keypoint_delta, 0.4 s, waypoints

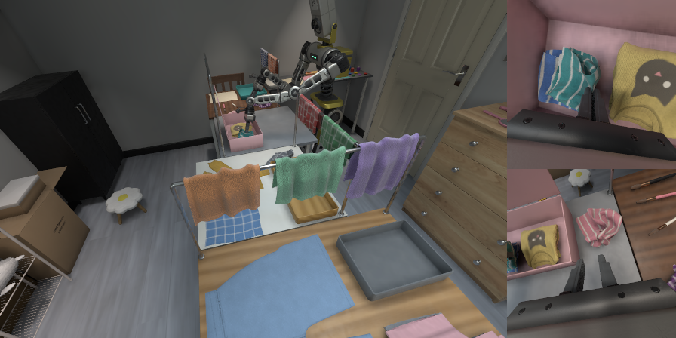R -55 624 1650, -56 82 -12, -20 1 98, 26. L -93 740 1326, -21 94 -25, -20 21 96, 3. Base. Camera 1583, -4 64 77, 100 6 0

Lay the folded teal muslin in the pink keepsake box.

R500499502501500498501501498 L500502501498502505500500496 B500500500
